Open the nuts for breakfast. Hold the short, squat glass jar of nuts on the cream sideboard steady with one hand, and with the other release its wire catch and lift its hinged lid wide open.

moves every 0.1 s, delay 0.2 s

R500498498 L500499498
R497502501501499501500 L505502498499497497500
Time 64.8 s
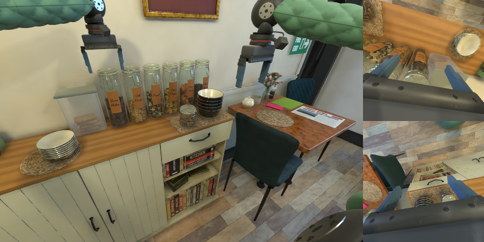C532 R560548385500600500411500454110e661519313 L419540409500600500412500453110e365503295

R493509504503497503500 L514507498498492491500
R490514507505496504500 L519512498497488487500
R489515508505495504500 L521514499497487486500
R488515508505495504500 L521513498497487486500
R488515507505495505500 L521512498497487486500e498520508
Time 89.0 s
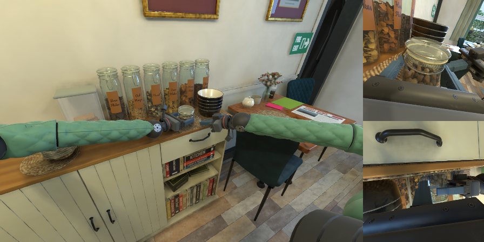C532 R523611422424537554445509417000e665573318 L504605428573507568568500427088e370562314

R503487496492492490500
R502485495492491489500
R500485495491491488500
R500485496491491488500
R499486496491491489500
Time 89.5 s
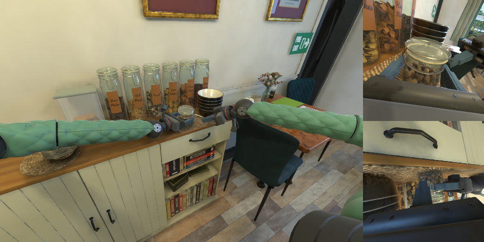C532 R525606420426556538458506410000e664568321 L504605428573508568568500427088e370561315

R499489498493492490500
R499491498494494492500 L501498498
hold
hold
hold
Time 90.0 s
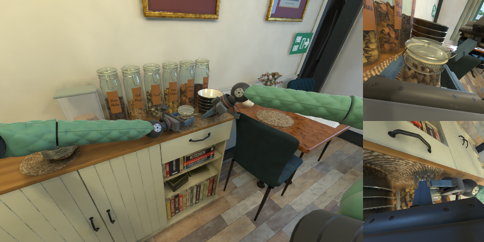C532 R525601420433571521469500405000e660558328 L504605428573508568568500427088e370561314

hold
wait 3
R499499499
hold
hold
R500498498
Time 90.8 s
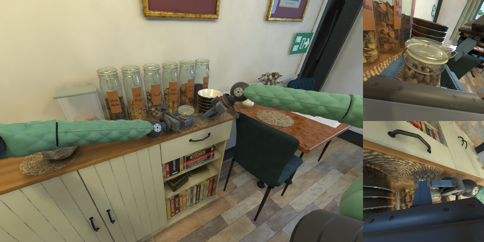C532 R525602420433571522469500405000e660557328 L504605428573508568568500427088e370562314

R500498498500499500540
R501499498500499500540
R501500498500500500540
R501500498500500500540
R500498498500500499540
R493493500500500499540
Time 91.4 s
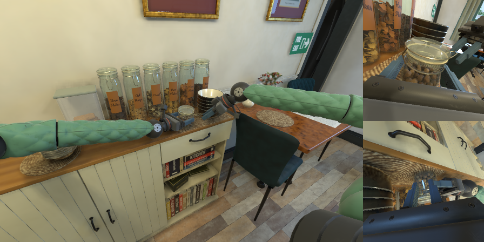C532 R525602420432571521470500405046e660558327 L504605428573508568568500427088e370562314

R482486503500500499532e486476519
R475482506e481468524
R473484507500500499500
R473487507 L500498498
R472492507
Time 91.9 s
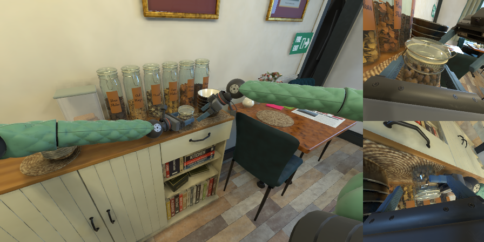C532 R518598422433572521470500405106e654548335 L504605428573508568568500427088e370562314

R472496507
R473498507501500501500
R477499505
R481499504
R488498502
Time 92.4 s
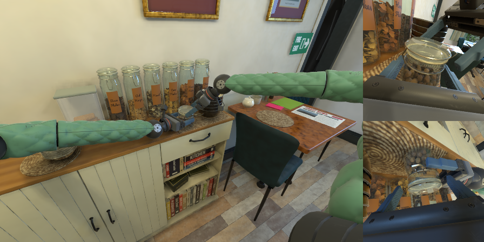C532 R504596426433571521470500405106e644535345 L504605428573508568568500427088e370562314

hold
R500498498
hold
R500498498500500500473 L500498498
hold
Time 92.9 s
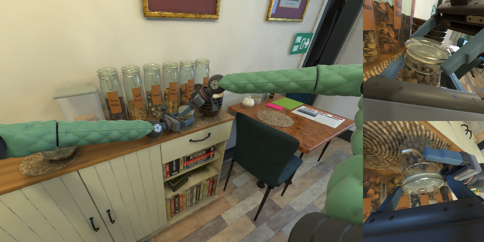C532 R500596428433571521470500405106e641533347 L504605428573508568568500427088e370562314

hold
R499498498
hold
R499498498500500500493
R500498498500500500504
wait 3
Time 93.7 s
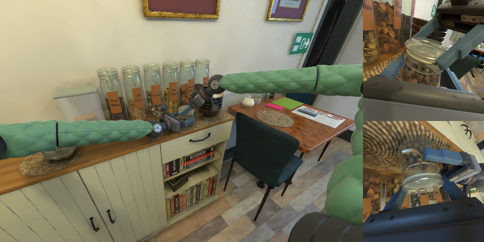C532 R500596427433571521470500405086e641533347 L504605428573508568568500427088e370562314

hold
R498494499500500499500
R497490499500500498500
R494485500499500497500
R491484501499500496500
R487483502499500495500
R484484503499500495500
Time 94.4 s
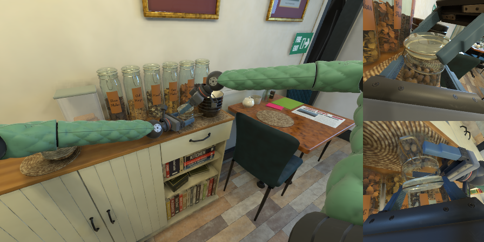C532 R499592428436574520470500405086e638529348 L504605428573507568568500427088e370562314

R481487504499500495500
R479490505499500495500
R479495504499500495500
R480499504499500495500
R481502504499500495500
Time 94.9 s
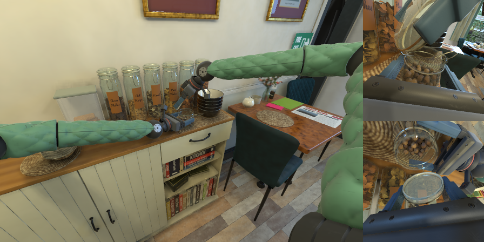C532 R491587431442580518470500405086e629519353 L504605428573507568568500427088e370562314

R483505503499500495500
R486506502499500496500
R489506501499500497500
R492506500499500498500
R494504500499500498500
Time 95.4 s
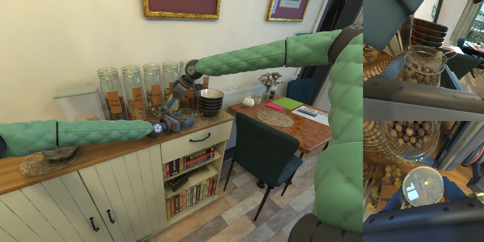C532 R482590434449585516470500405086e615511360 L504605428573507568569500427088e371561314

R497502499
hold
hold
hold
R500498497501500500511 L500498498500501500522
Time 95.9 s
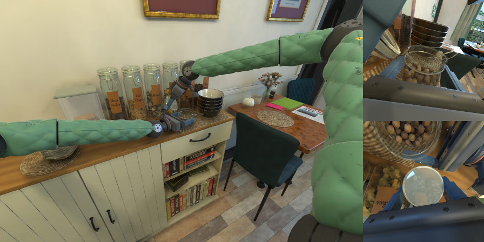C532 R481591434451586515470500405086e612510361 L504605428573508568568500427088e371561314

hold
R500498498
L500498499500500500500
hold
L501497498
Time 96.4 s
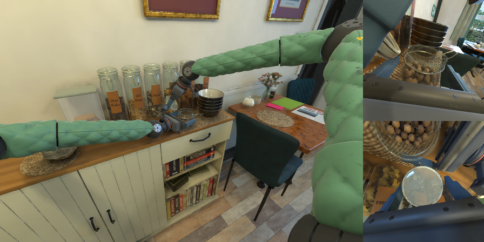C532 R481591434451586516470500405097e612510361 L504605428573508568568500427110e371562314

hold
hold
R504491497 L496498493
R513477494 L487498486500498500500
R523468491 L480496479500498501500
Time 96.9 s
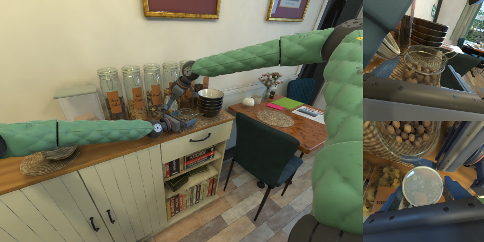C532 R481591434451586516470500405097e613510360 L504605427573508568568500427110e370561314

R530469488 L479493476499499501500e484484489
R535476487 L478493478498500502500e482488487
R537482488 L479491481498501503500e481494486
R538485488 L478491482497503503500e478501484
R538486487 L477488482497505503500
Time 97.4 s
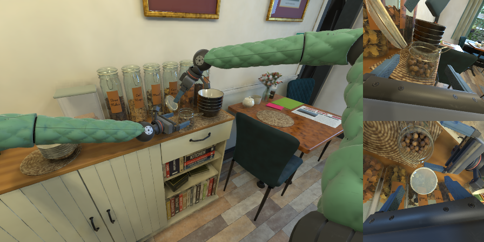C532 R497577429451585516470501405097e629513351 L493603418571511569569500428110e360549307

R538486486 L477487482497505503500
R538485486 L477487482497505503500
R530488489 L483488486498504503500
R515493494 L491494492
R503498498
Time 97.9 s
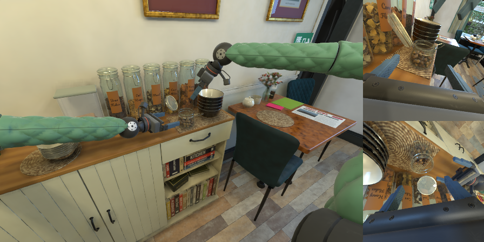C532 R515571423451585516470501405097e645525340 L482598410576519563564500423110e348549297

hold
hold
hold
hold
hold
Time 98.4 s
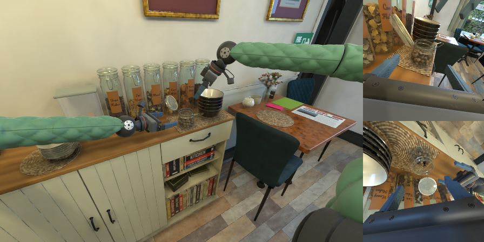C532 R516571423451586516470500405097e646525339 L481598409576519562563500423110e348549297

hold
hold
hold
R500498498
hold
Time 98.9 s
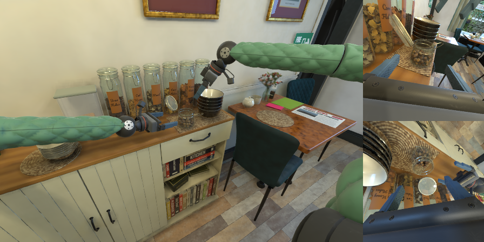C532 R516571423451586516470500405097e646525339 L481597409576519562563500423110e347549297

hold
hold
hold
hold
hold
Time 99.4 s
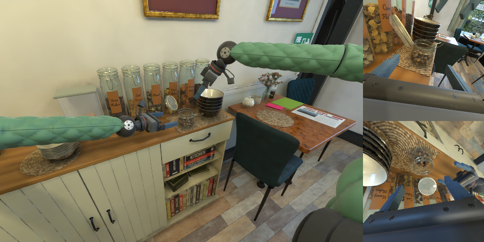C532 R516571423451586516470500405097e646525339 L481597409576519562563500423110e347549297

done
